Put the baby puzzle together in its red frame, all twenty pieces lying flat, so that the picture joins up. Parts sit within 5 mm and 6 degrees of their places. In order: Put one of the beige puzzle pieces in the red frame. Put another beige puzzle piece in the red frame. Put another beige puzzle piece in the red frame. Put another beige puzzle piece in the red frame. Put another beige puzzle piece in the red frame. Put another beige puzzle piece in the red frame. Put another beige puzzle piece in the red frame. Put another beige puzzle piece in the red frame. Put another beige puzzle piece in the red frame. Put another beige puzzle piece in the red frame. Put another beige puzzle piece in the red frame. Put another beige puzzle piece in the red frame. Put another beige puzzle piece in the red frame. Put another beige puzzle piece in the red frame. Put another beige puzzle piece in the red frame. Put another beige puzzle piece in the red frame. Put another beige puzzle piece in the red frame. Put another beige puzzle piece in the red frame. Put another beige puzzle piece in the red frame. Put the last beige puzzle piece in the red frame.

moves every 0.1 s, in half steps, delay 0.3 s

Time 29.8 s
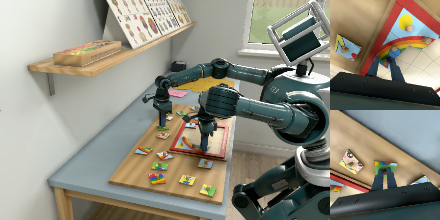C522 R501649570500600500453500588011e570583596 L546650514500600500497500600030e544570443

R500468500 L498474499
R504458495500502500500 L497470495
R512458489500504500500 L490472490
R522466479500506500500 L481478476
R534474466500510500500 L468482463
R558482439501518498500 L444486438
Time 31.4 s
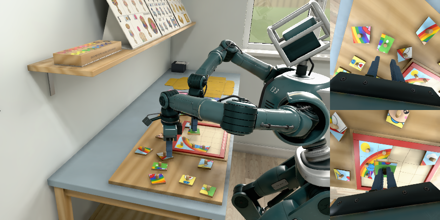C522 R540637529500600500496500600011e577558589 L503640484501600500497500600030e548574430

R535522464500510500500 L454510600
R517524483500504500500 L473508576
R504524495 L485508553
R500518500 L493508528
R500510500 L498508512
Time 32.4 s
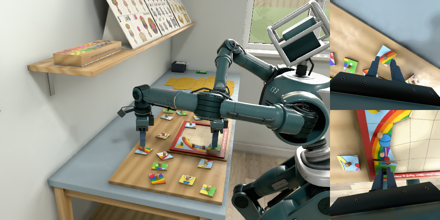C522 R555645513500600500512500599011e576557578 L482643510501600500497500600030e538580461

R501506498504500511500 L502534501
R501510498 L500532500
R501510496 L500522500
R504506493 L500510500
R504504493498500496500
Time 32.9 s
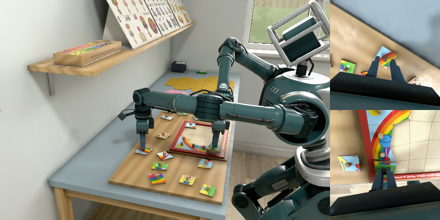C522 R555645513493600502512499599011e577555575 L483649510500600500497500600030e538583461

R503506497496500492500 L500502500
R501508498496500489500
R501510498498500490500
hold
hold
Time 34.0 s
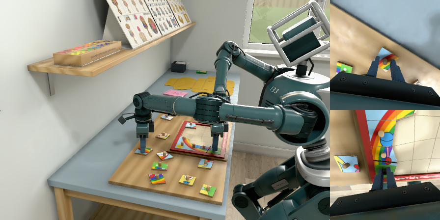C522 R555648512500600500512500599013e575559576 L483651510500600500497500600027e538584461

hold
hold
R499498502
R499486502
R500474500 L500496500
R501470506502498501500 L500484500
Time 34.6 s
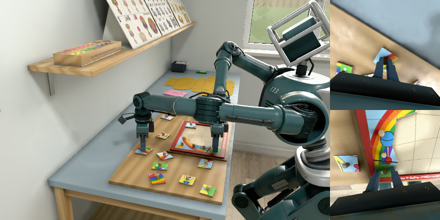C522 R555648512500600500512500599029e575559576 L483651510500600500497500600010e538584461

R504472514500494500500 L502470501
R508478528500490500500 L505460504500504500500e506472499
R511484543500486500500 L511456509500510500500
R518488572500476500500e521480569 L520464519500518500500
R525488601500466500500 L534476531500526500500
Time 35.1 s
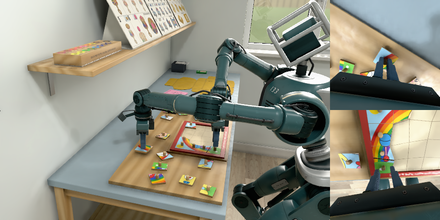C522 R556642515500600500508500600029e577556580 L483646511500600500498500600010e538581461

R530490618500462500500 L556484552500546500500
R530492621500460500500 L578486572500564500500
R530494618500460500500 L589490584500574500500
R530496618500462500500 L589492584500574500500
R531500619500462500500e577516605 L590498582500574500500
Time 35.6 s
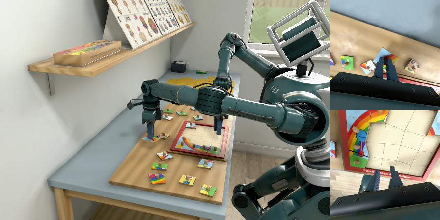C522 R563639540500600500479500598029e585553606 L495639521500600500532500595010e539575462

R531502619500460500500 L592500584500576500500
R530502618503460500500 L592506584500576500500
R528504619503460500500 L590510582500574500500
R528508619503460500500e607548578 L581512575500566500500
R528510617500462500500 L571510564500558500500
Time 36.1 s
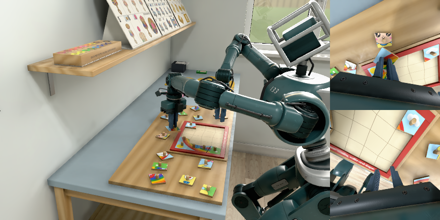C522 R571638571500600499446500584029e606559634 L518638543500600500585500553010e540574472

R524508608500464500500e606568554 L553516546501544498500
R522508596503470500500e592566540 L533522530501528498500
R517508571503478500500 L514526514
R510504545503486500500 L503524505
R502504523 L500518500500500500500
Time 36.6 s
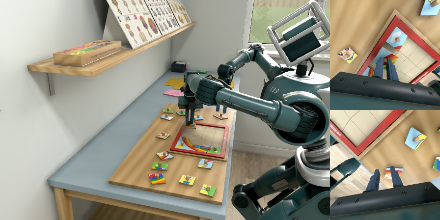C522 R578641600500600499422500562029e634575650 L535643558500600500600500509010e541577484

R498506509 L498510499
R499506502500500500500
hold
L500500500
hold
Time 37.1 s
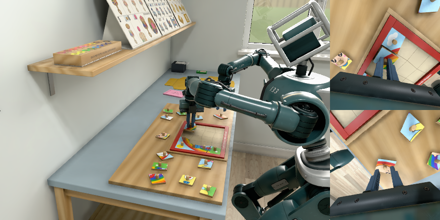C522 R579642606500600500418500557029e639579652 L535646559500600500600500507010e541579485

R500502500
R502512501
R502524501e496520502 L498502499
R502530501 L497508500
R503530500 L497512500
R500522500 L496510505
R500512500 L496506507
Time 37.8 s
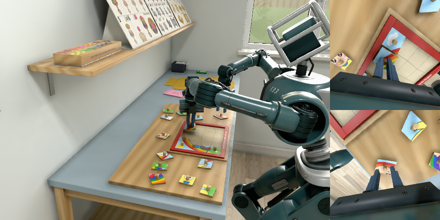C522 R580646606500600500418500557029e639582652 L535647559500600500600500507010e541579485

L496508507
L497510503
hold
hold
hold
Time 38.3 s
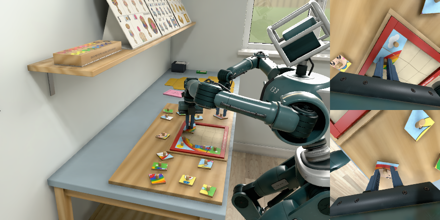C522 R580649607500600500418500557029e639583652 L534649560500600500600500507010e541581487

R500500500500500500470 L500502500500500500520
hold
hold
hold
hold
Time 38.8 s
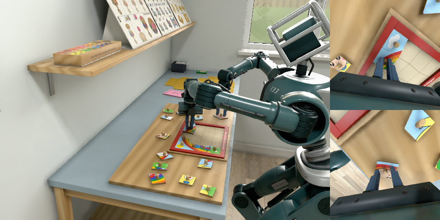C522 R580649607500600500418500557024e639583652 L534650560500600500600500507019e541581487

hold
R500492500 L500492500
R500476500 L500478500
R497464497 L498470496
R492456494500502500500 L496470492
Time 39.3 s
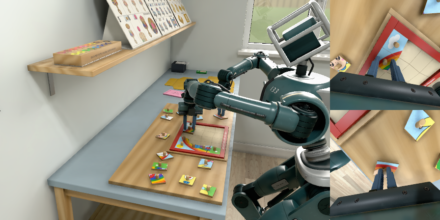C522 R580649607500600500418500557010e639583652 L534649560500600500600500507030e541580487

R486462483501508498500 L493474481
R475470471500512500500 L487480469
R458480450500520500500e428456480 L476486444500498500500e494482448
R434484422500532500500e393442460 L462488414
R417488403500540500500e369442441 L451488392500498500500
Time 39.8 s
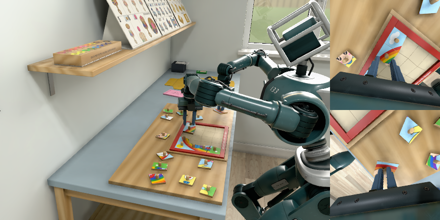C522 R577639603500600500421500561010e634578651 L533642556500600500600500507030e541577482

R412492396498542499500e371458430 L449492385500498500500
R414496397497542500500e382470420 L452492388
R414500397499542502500e391478412 L452496388498498499500
R412502396499542502500e400486404 L451500387498498499500
R412506396499542502500 L451502387
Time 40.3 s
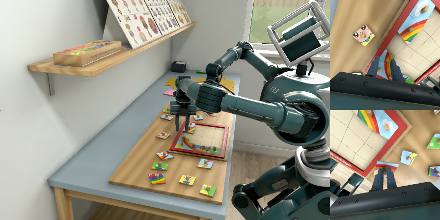C522 R557637579501600500446500584010e604566636 L521640530500600501600500509030e540574458

R415510401500540500500 L451504387499498502500
R422512409500536500500 L451508387
R438516428499530502500 L454510392500498500500
R459520453499520502500 L458510403e523510447
R475524477500512503500 L466508422498498499500e519506461
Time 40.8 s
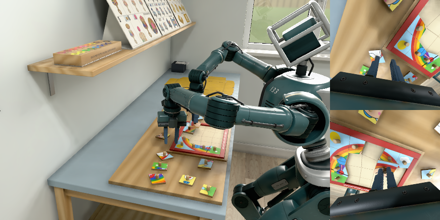C522 R535638553501600500479500598010e580565610 L509640500500600500599500511030e545577435

R488526493 L478506448e513506475
R497522500 L487506471499498502500e507502488
R502514501 L493506489
L498504499
hold
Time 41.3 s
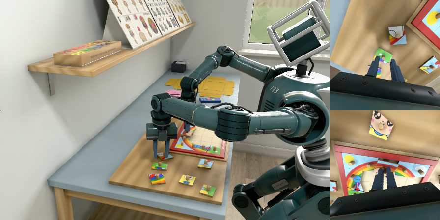C522 R529644546500600500489500599010e575569602 L501643482500600500599500512030e549580425

hold
hold
R500494500500492500500 L500514500
R500490500497484500500 L500526500
R500490500492488504500 L500532500
R502498501488496505500 L500530500
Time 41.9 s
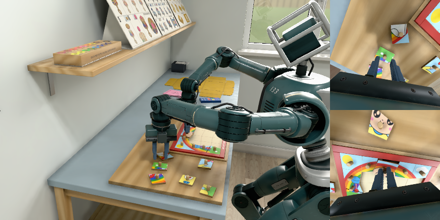C522 R529645547500600500488500599010e575569602 L501643482500600500599500512030e549580425

R500506503491500505500 L500522500
R499512502 L500512500
R498510506
R495506509
R496504507504500498500
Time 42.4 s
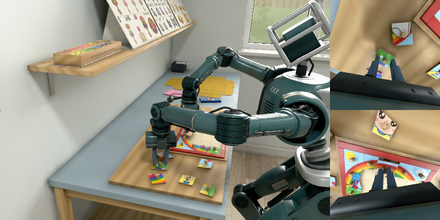C522 R529644547496600493482506598010e577570606 L501650482500600500599500512030e549583426

R499506502508500496500
R500508500509500495500
R499508502508500496500
R499506502505500497500
hold
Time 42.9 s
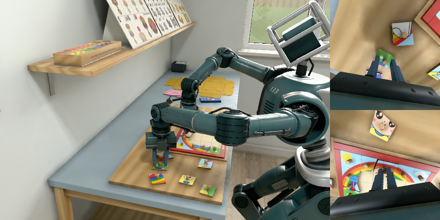C522 R528646548498600497481503598010e576571604 L501651482500600500599500512030e549583426

hold
R500502500500500500519 L500500500500500500470
hold
hold
R500500500
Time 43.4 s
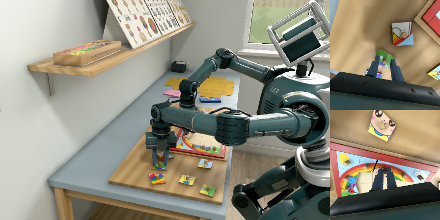C522 R528647548500600500481500598011e575571603 L501651482500600500599500512029e549582426

hold
hold
R500498500 L500498500
R500486500 L500484500
R500474500 L502470501500502500500
R499470507499496502500 L505458507500504500500
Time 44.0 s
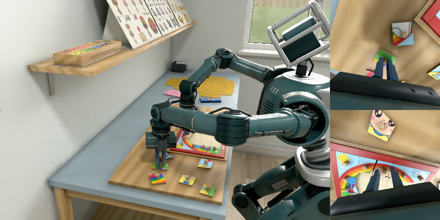C522 R528647548501600500481500598029e575571603 L501650482500600500599500512010e549582426

R496474515500492500500 L510458510498506499500
R491480529500484500500 L519466524498514499500
R487484547500472500500 L532478537500522500500
R478486580499452502500 L556484564500538500500
R469488609499436502500e527510556 L576488587500552500500e486482533
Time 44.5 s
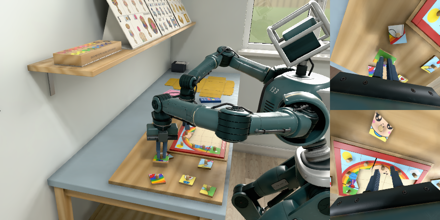C522 R527640551500600500475500597029e577569605 L503641485500600500600500507010e549579426

R465490627500426500500 L588490601500560500500
R465492630502424501500 L590492601501560498500
R467498628502424501500 L589496600501560498500
R467502628500424500500 L588498601501560498500
R464506628500422500500 L589500602500560500500e478486586
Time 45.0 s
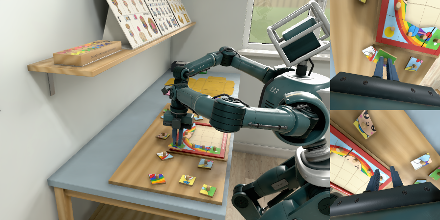C522 R520637579500600500428500569029e583573618 L522638506500600500593500463010e545575435

R464510626499424502500 L589500600500560500500e482488597
R468512617500430503500 L589502600500560500500e487492601
R473512602502438501500 L589506602501560498500e492502607
R480512572502454501500 L588508601501558498500e501502612
R487512544502470501500 L586508597500558500500
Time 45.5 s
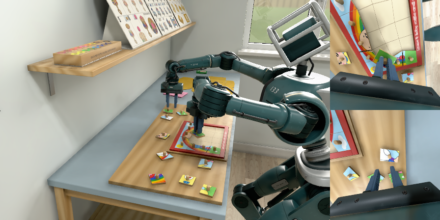C522 R511639612500600499400500510029e585580624 L545638533500600500559500420010e540573459

R493512521 L581508590500554500500
R496508507500496500500 L571510580501548498500
L551516558501534498500
R500502497 L532522537502522501500
L513524516502510501500
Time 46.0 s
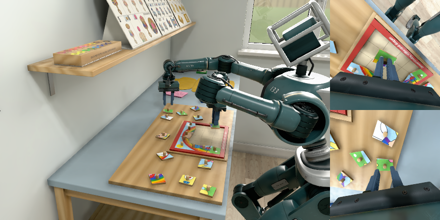C522 R509642623500600500401500486029e584584623 L567640557500600499513499401010e543575487

L505522504
L500516500
L500510500
hold
hold
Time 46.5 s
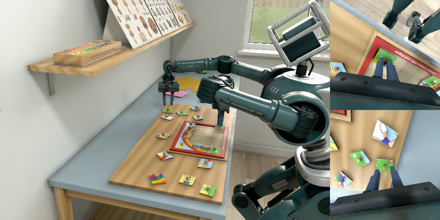C522 R509642623500600500401500486029e584584623 L571645562500600500503500400010e544578493

L498500499
hold
R500502500
R500512500 L499502502
R501526498 L499504502
R503532497 L499508502
R501530498 L500510500
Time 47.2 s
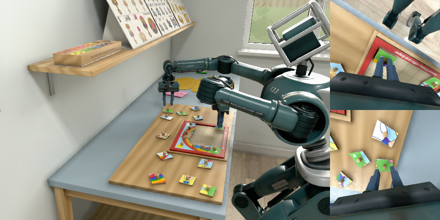C522 R509643623500600500401500486029e583584623 L571646562500600500503500400010e544578493

R500522500 L505510504
R500512500 L509508505
L507508504
L503508500
hold
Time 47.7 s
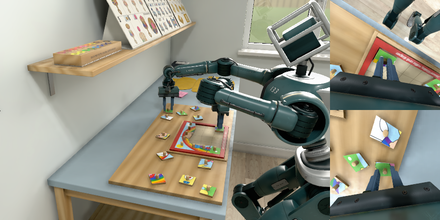C522 R509649623501600500401501486029e583587624 L571648563500600500503500400010e544579494

R500500500
hold
hold
R500500500500500500470 L500502500500500500520
hold
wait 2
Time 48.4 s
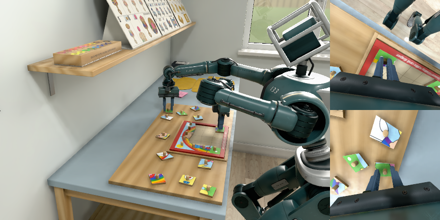C522 R509649623500600500401500486025e584587624 L572649563500600500503500400014e544580494

hold
hold
R500492500 L500492500
R500478500 L500480500
R503462497 L498472499
R506456492500504500500 L494470492
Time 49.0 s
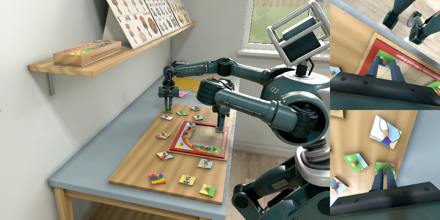C522 R509649623500600500401500486010e584587624 L572649563500600500503500400030e544580494

R512460482500512500500 L486474483
R523472469500522500500 L476480472
R542480449500536500500 L457486451
R565486421500556500500e539464532 L433488424
R580486400501568498500 L416488407
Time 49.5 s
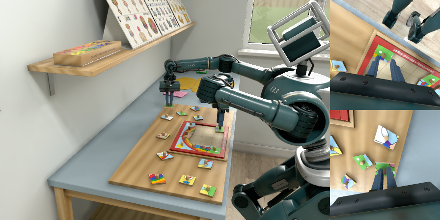C522 R511640619500600500400500494010e586581626 L569642559500600500503500400030e543576490

R584490393500574497500 L410490402e488496386
R585494394498576499500 L408492404
R585496394498576499500 L407496405
R585498394498574499500 L405500408
R584502393500574497500 L401502410
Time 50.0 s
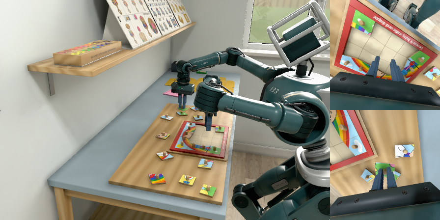C522 R531637594499600501414499551010e595573632 L548639537500600501503501400030e539576462

R582506394498574499500e486464470 L400506414
R584508393498576499500 L395508416
R580510400498572499500 L399510424
R572510409500564497500 L407510436
R557514428498552499500 L424508450e506506484
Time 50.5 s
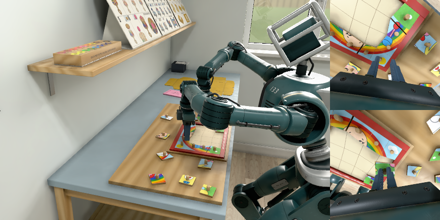C522 R552637567499600501464499593010e594564627 L522640513501600500503500400030e542580441

R539518449498536499500 L449506468e504500493
R523524472498520499500 L472504484
R509526489 L488506495
R500520497500502500500 L497508500
R498512499
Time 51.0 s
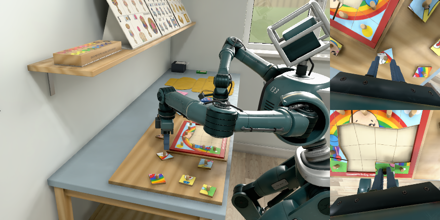C522 R566642550500600500504500600010e587560616 L505642502501600500503500400030e543582437

R500506500
hold
hold
hold
R500502500 L500512500
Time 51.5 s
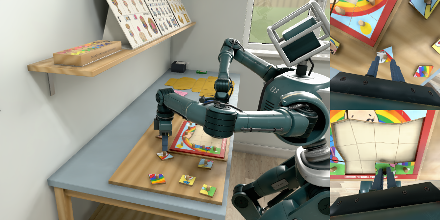C522 R566645549500600500505500600010e586561616 L505643502500600500503500400030e543583437

R502504501 L500524500
R502510501500502500500 L500532500
R502512501 L500530500
R506510502e500498497 L500524500
R509506505 L500512500
R507506504
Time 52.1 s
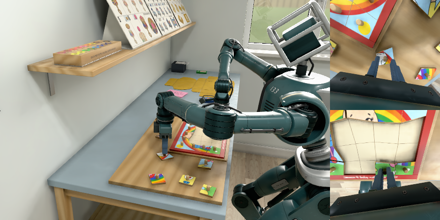C522 R566646550500600500506500600010e586562616 L505648502500600500503500400030e542585437

R503508503
R502508501
R502504501
hold
hold
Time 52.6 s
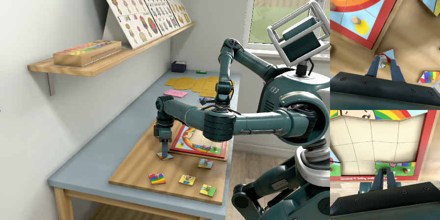C522 R567648550500600500506500600010e586562616 L505651502500600500503500400030e542586437

hold
R502500501500500500519 L500500500500500500470
hold
R500500500
hold
hold
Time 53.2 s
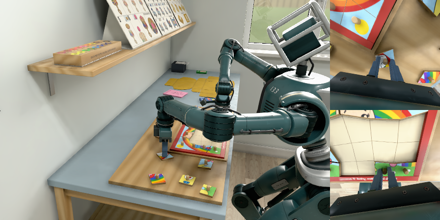C522 R567649551499600500506500600024e586562616 L505651502500600500503500400017e542586438

hold
R500492500 L500492500
R500480500 L500476500
R499470504500498500500 L502462501500498500500
R498470509500494500500 L505456507500492500500
R495474519500488500500 L510462516500484500500
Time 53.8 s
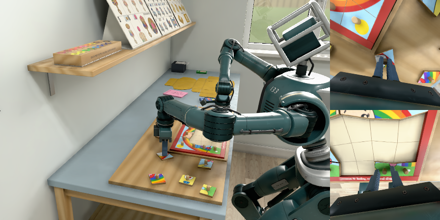C522 R567647550500600500506500600029e587561616 L505649502500600500503500400011e543585437

R492482535500480500500 L515470526500476500500
R487486559500464500500 L528482541500458500500
R479488591500444500500 L543486564500434500500e491480539
R474490613500430500500 L553490580500418500500e489478551
R472492622500426500500 L556490586501412498500e490476559
